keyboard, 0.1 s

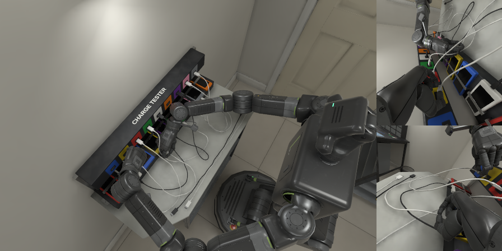R -100 997 383, 1 97 -26, -61 -20 -77, 0, tips 17 38 106, 19 53 109, 7 45 63, -10 43 56, -22 42 51. L -242 862 320, -56 72 40, -58 0 -81, 5, tips 18 -33 106, 18 -60 108, 7 -46 62, -10 -43 56, -22 -42 50. Base. Camera 1049, -1 88 48, 100 1 0

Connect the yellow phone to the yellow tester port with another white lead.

R> a2 w1 L> a1 w1 x5
